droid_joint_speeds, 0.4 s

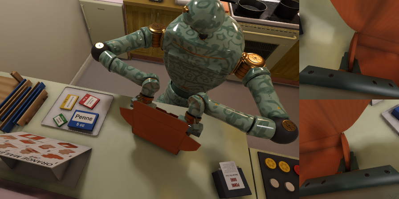R joints 114 37 -99 128 79 -101 125, 578 -114 33, 61 2 -79, 3 -100 -1, 8. L joints 112 34 -96 128 83 -110 133, 569 110 33, 61 3 -79, 4 -100 0, 8. Torso joints 96. Base. Camera 852 73 711, -52 -25 -82, -48 88 4

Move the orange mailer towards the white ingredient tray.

[-0.03, 0.23, 0.13, -0.15, -0.06, 0.38, -0.68, 0.93, 0.11, -0.27, 0.00, -0.24, 0.25, -0.15, 0.24, 0.93, 0.001, 0.000, 0.000, 0.000]
